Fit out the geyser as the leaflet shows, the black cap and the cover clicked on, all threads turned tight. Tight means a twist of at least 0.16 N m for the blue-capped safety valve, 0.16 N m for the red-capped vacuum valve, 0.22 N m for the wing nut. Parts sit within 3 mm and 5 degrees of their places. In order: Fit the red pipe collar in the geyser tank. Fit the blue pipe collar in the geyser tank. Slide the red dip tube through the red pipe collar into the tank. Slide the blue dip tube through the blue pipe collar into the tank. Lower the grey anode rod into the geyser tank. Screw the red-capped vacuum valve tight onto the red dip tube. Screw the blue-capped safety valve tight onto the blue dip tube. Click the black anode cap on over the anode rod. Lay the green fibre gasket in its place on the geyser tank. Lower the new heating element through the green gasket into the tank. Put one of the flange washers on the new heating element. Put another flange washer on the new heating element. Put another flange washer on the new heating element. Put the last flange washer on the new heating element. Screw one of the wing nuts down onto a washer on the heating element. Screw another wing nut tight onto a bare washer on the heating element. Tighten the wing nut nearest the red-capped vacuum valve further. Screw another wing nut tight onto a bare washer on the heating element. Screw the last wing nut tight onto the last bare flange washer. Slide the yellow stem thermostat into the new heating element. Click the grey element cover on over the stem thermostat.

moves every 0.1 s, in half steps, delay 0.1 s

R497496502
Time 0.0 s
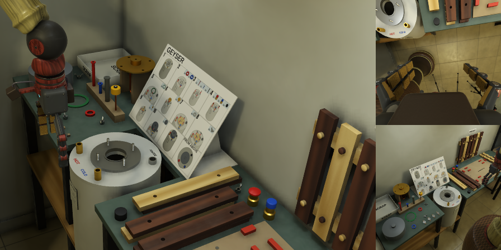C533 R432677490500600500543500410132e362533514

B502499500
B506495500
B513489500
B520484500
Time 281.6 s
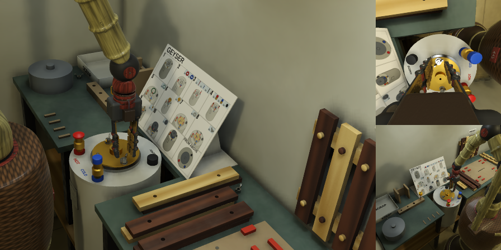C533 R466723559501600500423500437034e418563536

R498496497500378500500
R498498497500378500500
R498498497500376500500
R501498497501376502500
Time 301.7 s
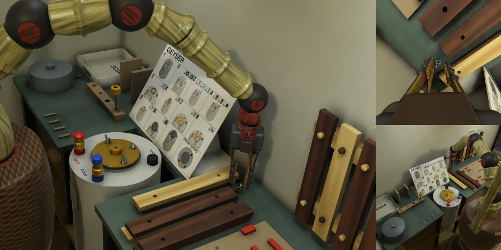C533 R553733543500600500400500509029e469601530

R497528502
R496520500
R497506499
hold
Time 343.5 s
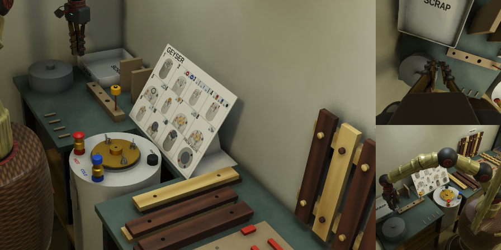C533 R408704691500600501579500438014e391587600

R529470395498474501500
R530478392498474501500
R531482391497474499500
R531488391499474498500
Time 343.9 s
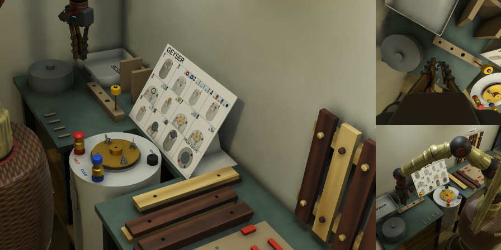C533 R415698667500600501590500456014e393570580

R529492391497476499500
R530494389497476499500
R531496391497476499500
R531498391498476501500
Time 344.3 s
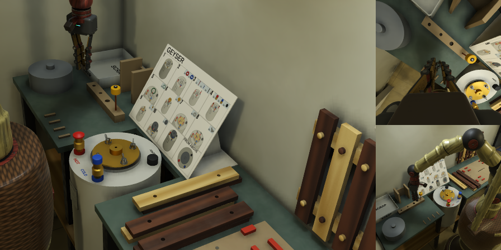C533 R421697647500600501596500471014e394564569

R529496391498476501500
R530496392499476498500
R531498391499474498500
R531498391499474498500
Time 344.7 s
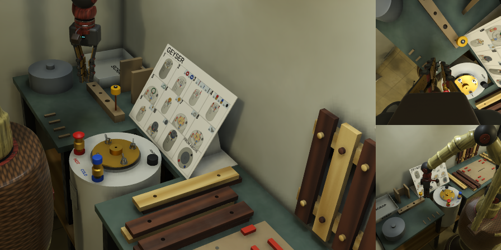C533 R427697625500600501599500488014e394558555

R530500392497476499500
R530504392497476499500
R530508392497476499500
R530512392499474498500
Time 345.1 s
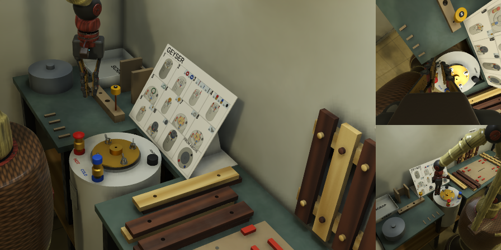C533 R434699599500600501600500509014e393554539

R531518394499474498500
R530526397497474499500
R529536399497474499500
R526550406497476499500
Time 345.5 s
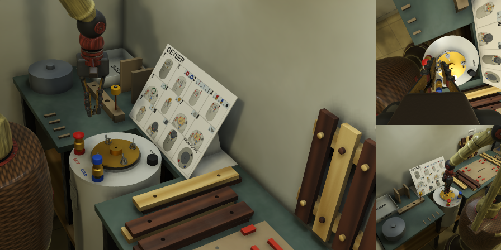C533 R441705578499600501596501528014e395553532

R522560418498478497500
R517566440498482497500
R510562463499486498500
R505546481499492498500
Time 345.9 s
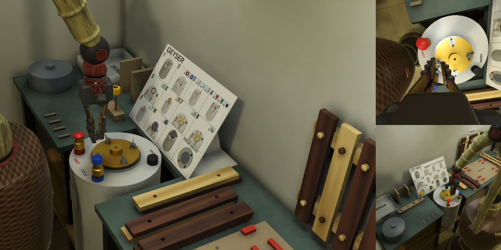C533 R444717566500600500592500539014e401557533

R502530492
R500516496
R500508496500498500500
R501504497
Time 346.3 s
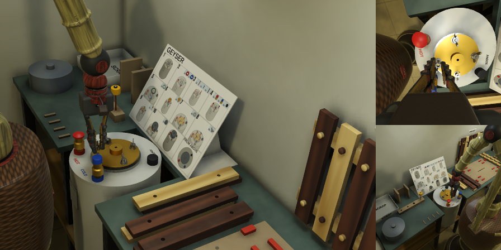C533 R445723564500600500591500542014e406560536

hold
R499500498
hold
hold
hold
